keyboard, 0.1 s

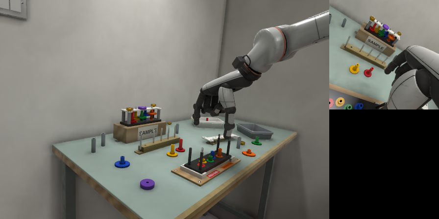R 161 150 630, -5 100 6, -59 -8 81, 75, tips 22 0 177, 22 131 178, 8 62 106, -14 57 94, -31 55 85. Base. Camera 1065, 1 17 99, 100 -7 0

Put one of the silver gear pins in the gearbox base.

> a13 f1 w17 i1 q1 l2 x13 thumb 0 5 0 index 0 -5 0
